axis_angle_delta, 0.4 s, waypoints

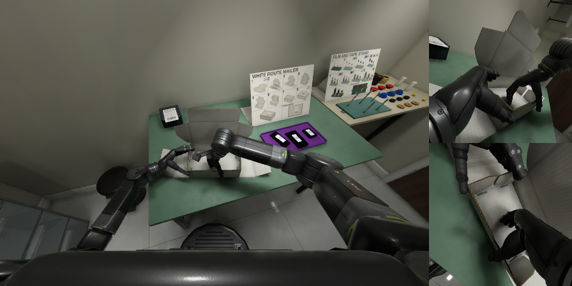R 380 -9 38, -36 -21 -91, 78 46 -42, 85, tips 14 -3 125, 21 97 126, 4 97 125, -12 97 122, -27 95 107. L 408 112 77, -4 -96 -29, -95 13 -30, 96, tips 15 14 122, 21 -107 124, 4 -107 125, -10 -107 121, -28 -105 102. Base. Head 0 52. Camera 65 0 644, 62 0 -79, 0 -100 0

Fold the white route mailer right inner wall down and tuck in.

right position: -0.1 -0.3 -1.0; rotation: -0.57 0.82 0.00 2.0; gripper: 9.0; thumb: -0.1 0.2 0.0; index: 0.0 1.4 -0.5; middle: 0.1 0.3 0.0; ring: 0.0 0.0 0.0; little: 0.0 0.1 -0.1
left position: -0.1 -0.5 -0.7; rotation: -0.30 0.29 0.91 5.0; thumb: -0.1 -0.1 0.1; index: 0.0 0.1 0.0; middle: 0.0 0.0 0.0; ring: -0.7 0.4 0.1; little: 0.0 -0.1 -0.1
base: 0.0 0.0 0.0
head: 0.1 0.0
